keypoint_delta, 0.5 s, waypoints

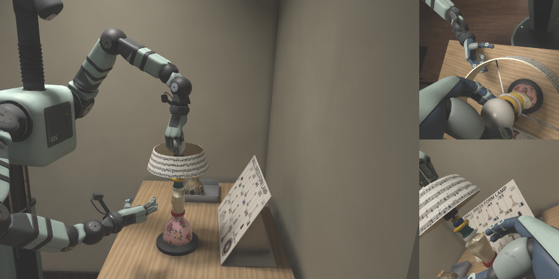R -203 505 1021, 6 -1 100, 100 -1 -6, 66, tips 13 0 105, 20 79 105, 5 78 105, -8 34 55. L -98 348 1138, 23 86 45, 40 -50 77, 38, tips 13 -12 104, 20 -63 105, 5 -62 105, -8 -36 47. Base. Camera 1457, 1 27 96, 100 -3 0

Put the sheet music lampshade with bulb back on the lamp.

R500500501496500500505500500t500500500i500500500m500500500r500500500 L468499558579510346549494438t499484497i499509498m500509497r500500500 B500500500
